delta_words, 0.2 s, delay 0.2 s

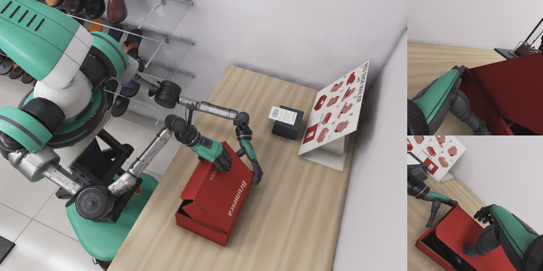R 46 949 608, 11 99 -4, 96 -12 -26, 75, tips 15 1 125, 21 92 126, 4 92 125, -12 92 122, -28 94 108. L 143 1105 652, -53 56 -64, -77 0 64, 96, tips 15 33 110, 21 -127 110, 4 -127 111, -13 -127 107, -30 -123 86. Base. Camera 1952, 1 80 60, 100 -1 0

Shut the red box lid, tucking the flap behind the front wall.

R left 5 down 42 away 1 tipnear 3 tipright 11 close 1t499501500m500501501r500500500l500500500 L right 0 tipaway 0t500500500i500500500m500500501r500500500l500500500 B500500500
